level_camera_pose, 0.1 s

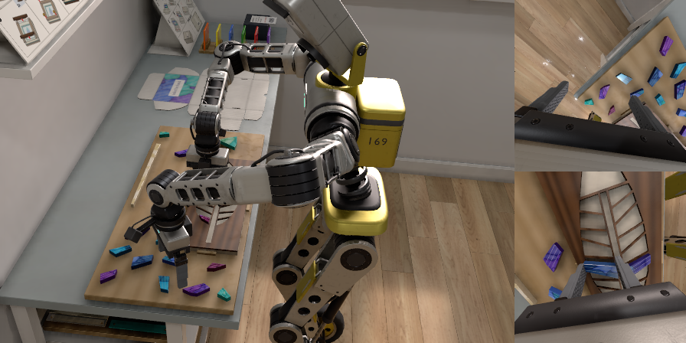R -105 1031 1301, 0 100 0, 99 0 -16, 53. L -154 925 889, 0 100 -1, -45 1 89, 110. Base. Camera 1097, 2 60 80, 100 -3 0
R474758575500600500599500484053 L461731472500600499455501589110 B500500500

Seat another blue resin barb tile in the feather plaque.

R474759575500600500599500484051
